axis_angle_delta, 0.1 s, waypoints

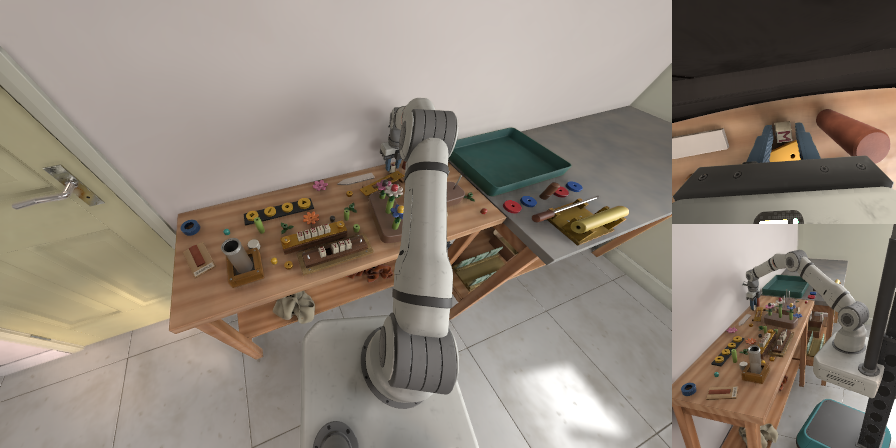R 769 -149 27, 12 -8 -99, 21 -97 10, 32. Base. Camera -1 145 647, 61 -4 -79, -7 -100 0

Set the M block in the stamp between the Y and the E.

position: 0.0 0.0 0.1; gripper: 1.3
base: 0.1 0.0 0.0
